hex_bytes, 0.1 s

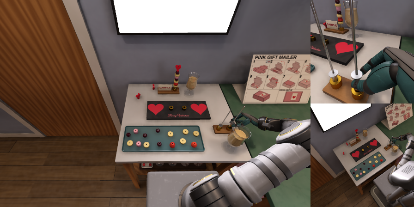R 410 632 398, -71 71 -6, -8 0 100, 1, tips 13 29 105, 13 50 105, 6 37 56. Base. Head -1 50. Camera 696, 0 76 65, 100 0 0

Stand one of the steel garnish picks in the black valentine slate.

87D8827FB800800800FFF800800800800800800800800800800800800800800
